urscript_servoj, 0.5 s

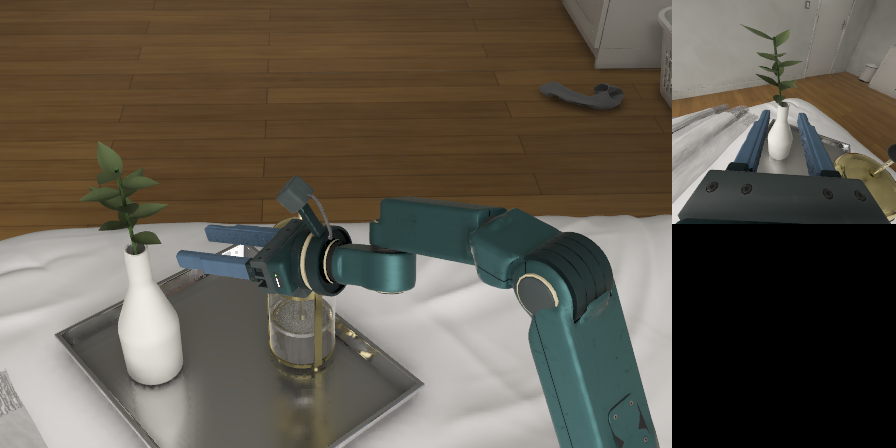R joints 7 22 92 109 20 64, 492 34 249, 93 23 -28, 23 -97 0, 40. Camera -99 475 845, 53 -59 -61, -74 -68 1
servoj([0.1137, 0.3796, 1.6131, 1.9017, 0.3569, 1.1210])
rq_move(126)

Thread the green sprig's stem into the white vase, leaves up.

halt
